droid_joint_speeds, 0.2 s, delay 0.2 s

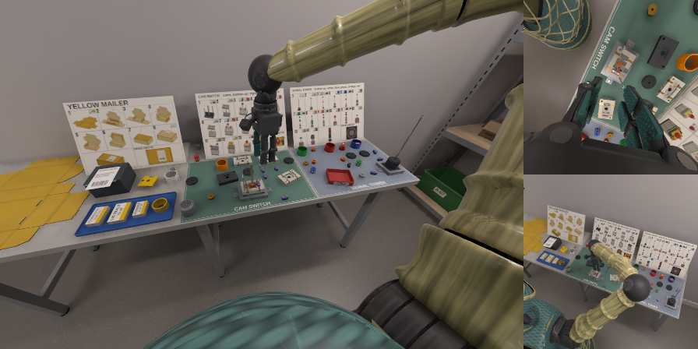R joints 159 38 31 123 -48 -66 134, 572 -210 184, 0 1 -100, 100 7 0, 38. Torso joints 421. Base. Camera 128 -30 517, 70 -27 -66, -36 -93 0

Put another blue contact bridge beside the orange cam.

[-0.16, 0.38, 0.11, 0.20, -0.39, -0.14, -1.45, 0.66, -0.005, 0.000, 0.000, 0.00]
